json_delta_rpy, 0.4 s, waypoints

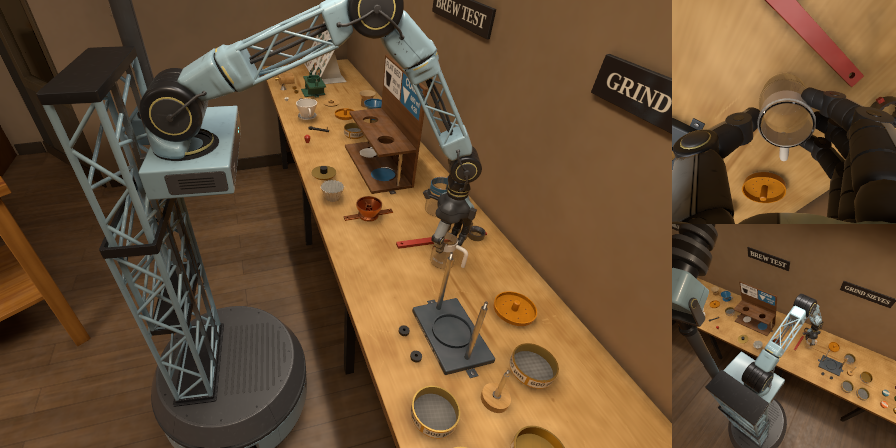R 780 -64 891, 0 0 -100, 77 64 0, 56, tips 0 -38 175, 30 28 177, 0 42 178, -30 28 177. Base. Camera 315 -964 1738, 10 77 -63, 99 -13 0

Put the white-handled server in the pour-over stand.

{"arm": {"position": {"x": 0.1, "y": 0.2, "z": 37.0}, "rotation": {"roll": -0.2, "pitch": -0.1, "yaw": 0.7}, "grip": 0.27, "thumb": {"thumb_x": 0.0, "thumb_y": 18.8, "thumb_z": -4.3}, "index": {"index_x": 0.0, "index_y": -6.0, "index_z": -1.0}, "middle": {"middle_x": 0.0, "middle_y": -19.5, "middle_z": -3.9}, "ring": {"ring_x": 0.0, "ring_y": -6.0, "ring_z": -1.0}}, "base": {"forward": -0.1, "left": 0.0, "turn_left": 0.0}}
